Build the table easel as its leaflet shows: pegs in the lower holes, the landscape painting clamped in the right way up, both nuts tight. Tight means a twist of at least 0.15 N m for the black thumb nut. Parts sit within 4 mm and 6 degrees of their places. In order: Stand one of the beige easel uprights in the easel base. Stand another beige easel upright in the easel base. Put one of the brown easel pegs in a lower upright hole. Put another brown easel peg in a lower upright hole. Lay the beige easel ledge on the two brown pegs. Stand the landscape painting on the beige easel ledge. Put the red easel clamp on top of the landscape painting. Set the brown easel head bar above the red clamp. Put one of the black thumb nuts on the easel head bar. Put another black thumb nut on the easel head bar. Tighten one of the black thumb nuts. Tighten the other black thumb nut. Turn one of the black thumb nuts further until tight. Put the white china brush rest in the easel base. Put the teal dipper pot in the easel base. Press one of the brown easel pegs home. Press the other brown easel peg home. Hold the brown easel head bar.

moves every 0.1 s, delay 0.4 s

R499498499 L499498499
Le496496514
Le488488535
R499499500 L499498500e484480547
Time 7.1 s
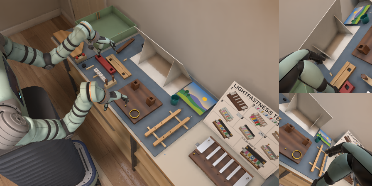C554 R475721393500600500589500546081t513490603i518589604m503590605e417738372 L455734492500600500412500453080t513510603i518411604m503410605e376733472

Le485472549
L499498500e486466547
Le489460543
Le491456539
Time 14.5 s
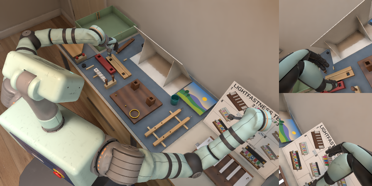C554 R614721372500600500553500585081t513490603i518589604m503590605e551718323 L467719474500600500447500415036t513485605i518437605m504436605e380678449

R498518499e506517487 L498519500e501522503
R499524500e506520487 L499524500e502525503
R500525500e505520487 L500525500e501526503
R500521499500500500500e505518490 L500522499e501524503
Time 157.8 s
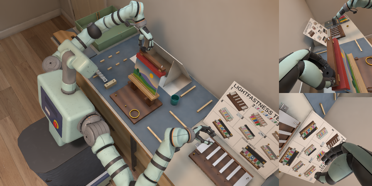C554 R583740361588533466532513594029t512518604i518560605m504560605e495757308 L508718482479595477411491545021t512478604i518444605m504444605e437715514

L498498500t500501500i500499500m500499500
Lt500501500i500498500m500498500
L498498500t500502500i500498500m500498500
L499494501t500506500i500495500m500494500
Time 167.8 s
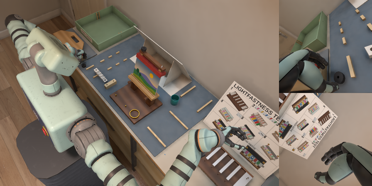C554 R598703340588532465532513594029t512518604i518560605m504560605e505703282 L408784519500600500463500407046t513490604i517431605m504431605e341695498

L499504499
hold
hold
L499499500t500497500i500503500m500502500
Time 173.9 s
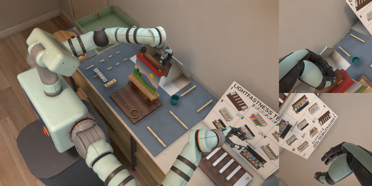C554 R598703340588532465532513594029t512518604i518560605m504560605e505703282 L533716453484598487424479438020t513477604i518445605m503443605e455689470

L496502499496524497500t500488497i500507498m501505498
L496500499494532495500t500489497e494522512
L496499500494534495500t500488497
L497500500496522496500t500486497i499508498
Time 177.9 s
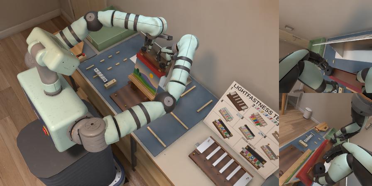C554 R531717453483598486438500579042t512513605i518567605m504567605e527697380 L511711481483598486521490403041t513488604i517434605m503434605e448665470

L496508497500500500500
hold
L498500499
hold
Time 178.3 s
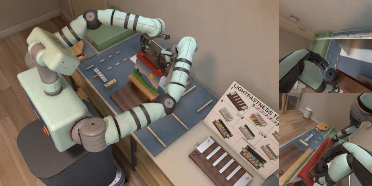C554 R531718453483598486438500579042t512513605i518567605m504567605e527699379 L508718483483598487525491404041t513488604i517434605m503434605e447666473

hold
hold
hold
R498499498
hold
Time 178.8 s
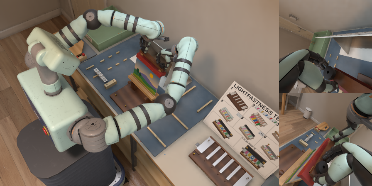C554 R531718453483598486438500579042t512513605i518567605m504567605e527699379 L508719482483598487525491404041t513488604i517434605m503434605e447666473

hold
R499498499500502500500t501504500i500498500m500498500 L499499500500502500500t500497500i500501500m500501500
R500498499499504499500t501508500i500493500m500492500 L499499500499503500500t500494500i500507500m500507500
R500498499i500489500m500489500 L499498499i500511500m500511500
Rt500506500i500495500m500495500 Lt499495500m500504500
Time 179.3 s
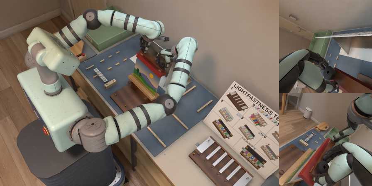C554 R531718453483598486438500579042t512513605i518567605m504567605e527699379 L508718482483598487525491404041t513488604i517434605m503434605e447666473

R499498499t500504500i500495500m500496500 Lt499496500i500501500m500504500
Rt500509498i500496499m500498499 Lt500496500i500497500m500502500
Rt501515495i500491497m500495498 Lt500499500i500501500m500499500
R498498500500503500500t501516495i500491497 L498499499500503499500t501488497i500510498m500503499
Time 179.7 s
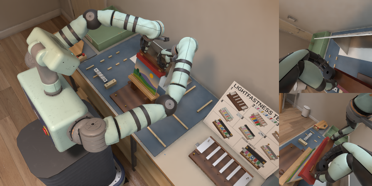C554 R531718452483598486441501581026t513520605i518558605m504558606e527699378 L508718482483597486522490403027t513482605i517442605m503441605e447666473

R498498500498516498500i499490497m500494498 L498499499498515498500t502480494i500516496m500506498
R498498499495531495500t501515496 L498499499495530496500t501484495i500512497m500505499
R498498499492543493500t502516496m500493498 L497499499492542494500t501483494i499513496m501504498e474520542
R498498500491551493500t502518495i500489497 L497498500490549493500t501481494i499514496m501505498
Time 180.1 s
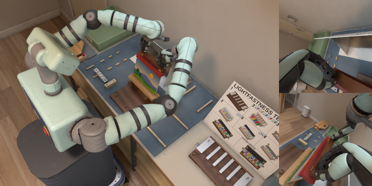C554 R531718453483598486442501582022t513523604i518557605m504557605e528699377 L509719482483598486521490403024t513479604i517442605m503442605e446666474

R498498501491554493500t502519494i500488497m500493498 L497498501490552492500t501480493i499515495
R499498501491554492500t502518494i499489497 L498498501490553492500t502478492i500517494m500506498
R499498500491554492500t502516495i499491498e493470510 L498498501490553492500t502476491i500518494m500507498
R499498500491555492500t501514496i499492498m500494498 L498498501490554492500t502475491i499519494m500509497
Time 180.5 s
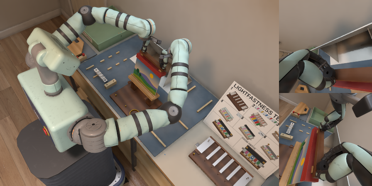C554 R531718452483598486501515599021t513523604i518557605m503557605e532696367 L508719481482597486462480410022t513478604i517443605m504443604e436673490

R499498500491555492500t501512496i500492498m501495498 L498498501490554492500t502477492i498518495
R500498499491555492500t501511497i500493498 L498499500489553492500t501479493i499516495m500507498
R500498499490555492500t501511497 L499499500489553493500t501483495i500513496m501505499
R500497499490554491500t501512497 L499499500490553493500t500486497i500511497m501504499
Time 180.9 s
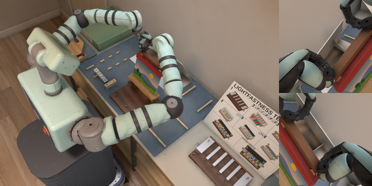C554 R531719453482597486581523554021t513523604i518557605m503557605e529681370 L508718482482598487404480480021t513478604i518444605m503444604e425689502

R500497499491549492500t501515496i499492498 L499499499491548493500t499490498i499509498m501504499
R499497498493541493500 L499499498493540494500t499492498i499508498m500503499
R499496498496523495500t502516496 L499498497496523496500t499493498i499507498
R499496498499507498500 L499498497499508499500t500495498i499506498m500502499
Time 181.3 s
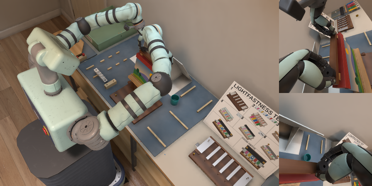C554 R531719453482597486597515483022t513522604i518556605m504557605e515667387 L508718482482598487414491549021t514478604i519443606m504444605e429700500

Rt502515496 Lt500493498
Lt501489497i499507498m500503499
Rt501513497i499493498 Lt501483496i499511497m500505499
Rt501512497 Lt502477493i499515495m500507498
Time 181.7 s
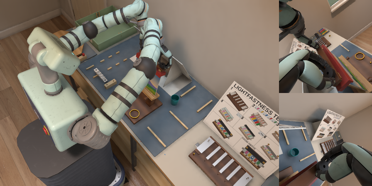C554 R531718453483598486584507446022t513522604i518556605m504557605e505666398 L508718482483598486438500579023t513480604i518444605m503444605e435699495

R500498498 L500498498i500516495
R500497497t501511497i500494498 L500498497t502479493i500515495
R500497497m500496499 Lt501482495i500514496
Lt501484496i499512497m501505498
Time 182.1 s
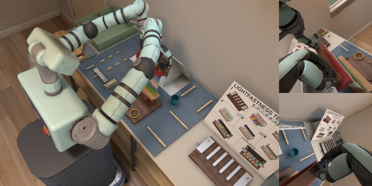C554 R531718453483598486584507446022t513522605i518556605m504557605e505666398 L508718482483598486438500579021t513478604i517444605m503444605e436699495

Lt501486496i499510497
Rt502513496i499492498m500495498 Lt501489498i499508498m500504499
R499498498500499500500t501507498i500496499m500497499 L499498498500499500500t500494499i500504499m500502499
R499498498501497500500t500499500i501500500m501500500 L499498498500497500500t500499500i501500500m499500500
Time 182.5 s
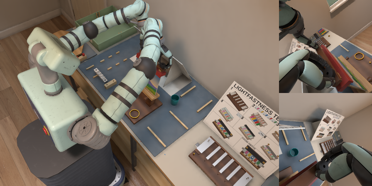C554 R532718453483598486584507446022t513522604i518557605m504557605e505666397 L508718482483598487438500579021t513479604i518444605m503444605e436699495

R500497498501497500500i500501500m500501500 L499498499501497500500t500500499i500499500m500499500
Rt500499500i500502500m500502500 Lt500501500i500498500m500498500
R499499498501492502500t500498500i499502500m500503500 L499498498502491501500t500502500i500498500m500498500
R499500499504477504500t500497500i500503500m500503500 L499498498504477503500t500502500i500498500m500497500
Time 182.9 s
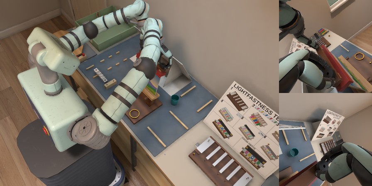C554 R532718453483598486585507448023t513521604i518557605m504558605e506666397 L508718482483598486437500577023t513480605i518444606m503444605e435699495

R499499498507462505500t500495500i500505500m500504500e534508468 L499499498506464506500t500504500i500495500m500495500
R498498498509452507500i500503500 L499499498508454507500e480495513
R499498497510447508500 L500498498509449507500
R499499497510446508500 L500498497509447507500
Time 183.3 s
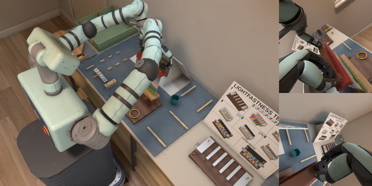C554 R532718453483598486595513472030t513519605i518560605m504561605e510666392 L508718482482598487419493559029t512482605i518440606m503440605e432700498

R500499498509446509500 L500498498509447507500
R500500498509445509500 L500498499509447507500
R499500499510445509500 L500498499509447507500
R499499499510445509500 L500498499510447507500
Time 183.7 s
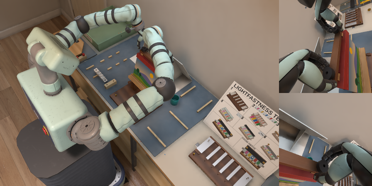C554 R531718453483598486589521541035t513515605i518563605m504563605e526676374 L508718482482597487402481494035t512485605i518437606m503437605e424693502

R500499498510446508500 L500498499510447508500
R500500499510446508500 L499498499510447508500
R499500499509448508500 L499497499509450507500
R498499500508453507500 L499497499508455506500
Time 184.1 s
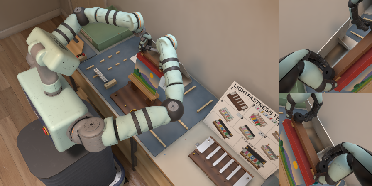C554 R531718452484598486515517597035t513515605i518563605m504563605e532692366 L508719482483597486448479417035t512485605i518437606m503437605e431677495

R497499500506467505500 L499498499506468505500
R497498500503485502500 L498498499503486502500
hold
hold
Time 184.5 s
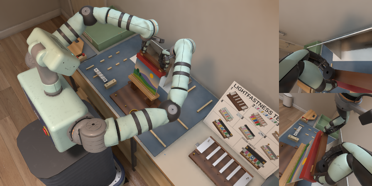C554 R532718452483598487449503586035t513515605i518563605m504563605e529699375 L509719482483598486512488401035t512485605i518437606m503437605e444666476

hold
hold
hold
R499500500
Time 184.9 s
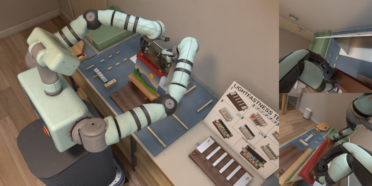C554 R531718452483598487438499578035t513515605i518563605m504563605e527698378 L508718482483598487525491404035t512485605i518437606m503437605e447665472

L499499500
hold
R498498500 L498499499
hold
Rt500504500i500498500m499497500 Lt500496500i500504500m500503500
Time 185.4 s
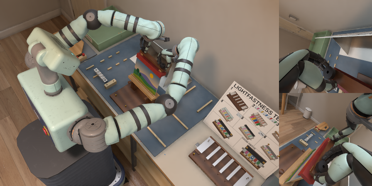C554 R532718452483598487438500579035t513515605i518563605m504563605e527698378 L509718482483598487524491403035t512485605i518437606m503437605e447666472

R498499499499502500500t500506500i500496500m499495500 L498498500500501500500t500494500i500506500m500505500
R497499499498504499500m500495500 L497498500500503499500t500494500i500506500m500505500
Rt500505500i500496500m500495500 Lt500495500i500502500m500505500e499504505
R498498499t500501500i500501500m500499500 L497498500499501500500t501492498i499507498m500502499
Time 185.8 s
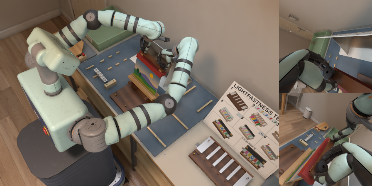C554 R532718453483598487438500579034t513516605i518562605m504563605e527698378 L509719482483598487524491403034t512484605i518437606m503437605e447666472

Rt500510498i499495499m500497499 Lt502482494i499513496m501504498
R498498499500503500500t501519494i499489497m500495497 L498499500500502500500t502476491i499517494m501506497
R498498499498516498500t502522492i499486496m500493497 L498499500498515498500t502479492
R498498499495530495500t503519493i500487496 L498498499494530496500t502478492i499518494m500507498
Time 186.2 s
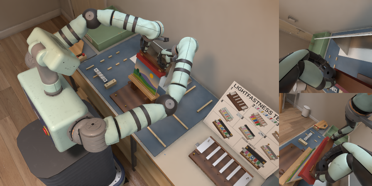C554 R531718452483598486441502581025t513520605i518558605m503558606e528698378 L508718482483598487522491403024t512479605i518441606m503443605e446666474

R498498500492543493500t503520493i500485496m501491498e509496478 L498498499492542494500
R498498500491551492500t503522492i499484495m501491497 L498498500491549492500t502479493i499517495
R498498501491554492500t503524491i499484495m501491497 L497498500490552492500t502481494i500515496m500505499e472538540
R498498501491554492500t503522492i499486496m500492497 L497498501490553492500t502483495i500514496m500504499
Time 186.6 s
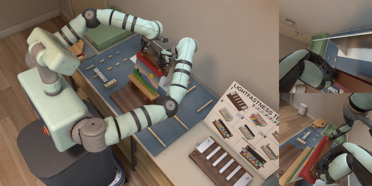C554 R531718452483598486462507592022t512524604i518558605m503557605e530698372 L508719482482597486498486401021t513477604i518442605m504444604e442667481

R498498500491555492500t503519494i500488497m500493498 L498499501490553492500t502486496i500512497
R499498500491555492500t503517495i499489497m500494498 L498499500490553492500t501488497i499511497m501503499
R500498500491555492500t503515495i499490497m500495498 L498498500490553492500t501489497i499509497m501502499
R500498499491555491500t502514496i499491497 L499498500490553493500t501491498i499509498
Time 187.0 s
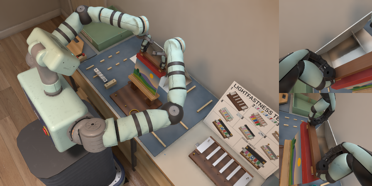C554 R531718453483597485541521589021t512523604i518557605m503556605e532688366 L508718482482598487428478435021t512477604i518442605m503444605e429681498

R499498499490554491500t502513497i500492498m501496499 L499499499490553493500m500501500
R500497499490554492500 L499499499490552492500t501488497i499510498m500502499
R500497499491549492500t502516496i500491498m501495499 L499499499491548493500
R499497498493541493500t502516495 L500499498493540494500t500489497
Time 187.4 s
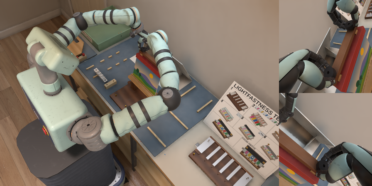C554 R531719453482597486591522534022t513523604i518557605m503556605e523672377 L507718482483598487402483501022t513478604i518442605m504444605e424696502

R499497498496524496500 L500498497496523496500t500490497
R499497498t502514496i499492498m500496498
Rt502512497i499492498 L499498498501501500500
Ri499493498
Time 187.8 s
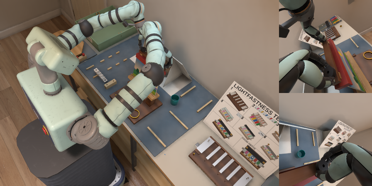C554 R531719453482597486587509452022t513522604i518557605m504556605e507666396 L508719482483598486433499574022t513477604i518441606m503443605e434700496

Lt501488497i500511497
Ri499492498
Lt501487497
R500497498 L499497498
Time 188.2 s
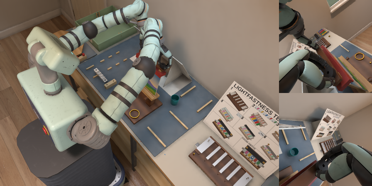C554 R531718453483597486584507446022t513522604i518557605m504557605e505666398 L508719482483598486438501579022t512477604i518442606m503444605e435699495

R500497497t502514497
hold
Lt501489497i499510497
Rt501513496m500496499 Lt501490498i499509498m500502500
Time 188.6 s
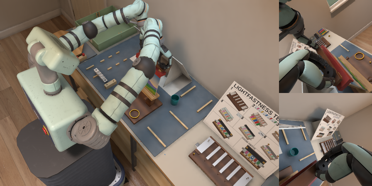C554 R531718453482597486584507446022t513522604i518557605m504557605e505666398 L508719482483598486438500578021t512477604i518442606m503444605e435699495

R499497498t501512497i500493498 Lt501491498
R499497498500499499500t501506498i500496499m500498499 L498498498500499501500t501495499i500505499m500501500
R499497498500497500500t500500501i499500500m500500499 L498498498501497501500t500500499i500501500m500500499
R500497498501497500500t500499500i500501500m500501500 L499498498501497500500t500501500i500499500m500499500
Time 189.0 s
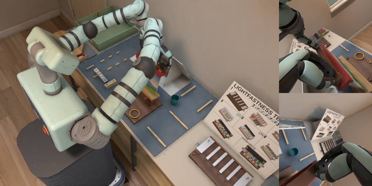C554 R531718453482597486584507446022t513522605i518557605m504557605e505666398 L508718482483598486438500578022t512477604i518442606m503443605e435699495

Rt500499500i500502500m500502500 Lt500501500i500498500m500498500
R499499498501491502500t500499499i500502500m500503500 L499498498501492501500t500502500i500498500m500498500
R499500498504477504500t500498500i500503500m500503500e522504481 L499498499504477503500t500502500i500497500m500497500
R499499498507463506500t500495500i500505500m500504500 L499498499507464506500t501505500i500496500m500495500
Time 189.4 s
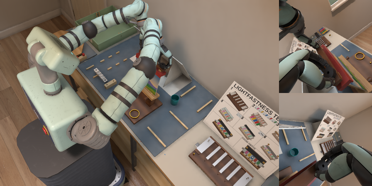C554 R532718453483598486586507449026t513520605i518559605m503557605e505665397 L508718482483598487435499576025t512479604i518441606m503442605e434699496

R498498498508452507500i500503500 L500498497508454507500i499497499m500497500e481495513
R498498497509447508500i500501500 L500497497509449507500i499499499m500498500
R499499497510446509500t499499500m500501500 L500498497509448507500
R500499498510445509500 L500498498509447507500
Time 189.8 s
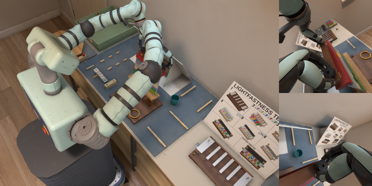C554 R531718453483597486597514480031t513518605i518562605m503561605e514666388 L507718482482598487415491552030t512481604i518438606m503439605e429699500

R500499498510445509500 L500499499509447507500
R500500498510446509500e514544481 L500498499509447507500
R500500499510445509500 L500498499510447507500
R500500499509445509500 L500498499510447507500
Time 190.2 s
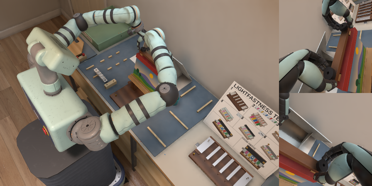C554 R531718452484597485570522568035t513515605i518563605m503563605e528679371 L508718482482597486409478464034t513484604i518437605m503437605e424689502

R499499499509446509500 L499498499509447508500
R498499499509449509500 L499498499509450507500
R498499499509454507500 L499497499509456506500
R498499500506467505500 L499497499506468505500
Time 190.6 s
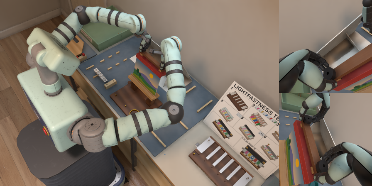C554 R531718452484597485494514599035t512515605i518563605m503563605e532695367 L508719482483598486467481408035t513484604i518437605m503437605e434673491

R498499500502485502500 L498497498502486502500
hold
R497498500500500499500 L498498499500500500500
hold
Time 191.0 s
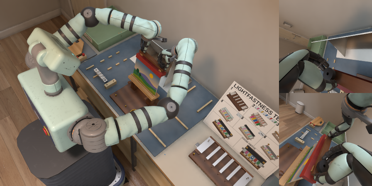C554 R532718452482597486439500579035t512515605i518563605m503563605e528698377 L508718482483598486524491403035t513484604i518437605m503437605e446665474

L499499499
hold
hold
R498499500 L498500500
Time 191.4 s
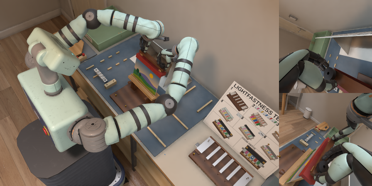C554 R531718452483598486438500579035t512515605i518563605m503563605e528698378 L508718482483598486524491403035t513484604i518437605m503437605e447665472

R497499500
hold
hold
hold
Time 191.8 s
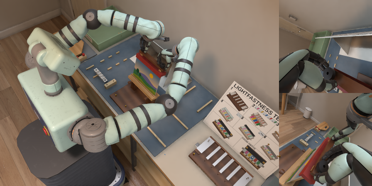C554 R531718452483598486439500579035t512515605i518563605m503563605e527698378 L508719482483598486524491403035t513484604i518437605m503437605e447665472

R499499500500501500500t500506500i500495500m500495500 L498498500500502500500t500495500i500504500m500504500
R499499500500503499500 L498498500500504499500
Rt500506500i500495500m500495500 Lt500495500i500504500m500505500
R498498499500501500500t500505499m500499500 L498499499500501500500t500496500i500504500m500504500
Rt501515496i499491498m500496499 Lt500501500i500502500m500501500
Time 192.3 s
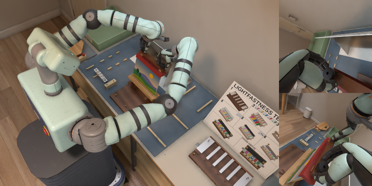C554 R531718452483598486439500579033t512516605i518562605m503562605e527698378 L508718482483598487523491403033t513484604i517437605m503438605e446665473

R499499500499503500500t503524491i499485495m500492497 L499499500499502500500t501485496i500508498m500504499
R498499500497516498500t502522492 L499499500497515498500t503471488i500517494m500509496e491507517
R498498500495530495500t502520493m500492497 L498499499495530496500t504465483i499522491m501511495
R498498500492543493500 L497498499493542494500t503469486i499520492m501510496
